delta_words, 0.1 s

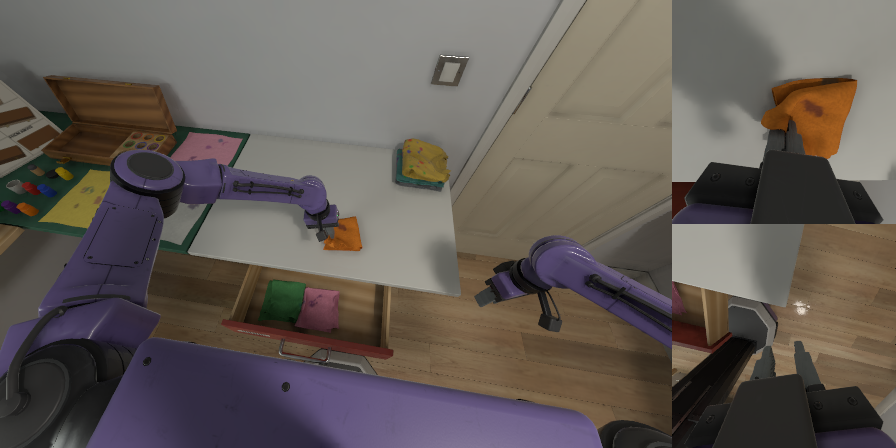R 372 611 177, -10 99 -3, 97 10 23, 30. L -21 698 412, 21 98 -1, 98 -21 -4, 6. Base. Head 9 57. Camera 1517, 0 84 54, 100 0 0

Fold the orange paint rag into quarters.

R right 0 L right 4 up 21 near 1 tipright 1 close 1 B500500500
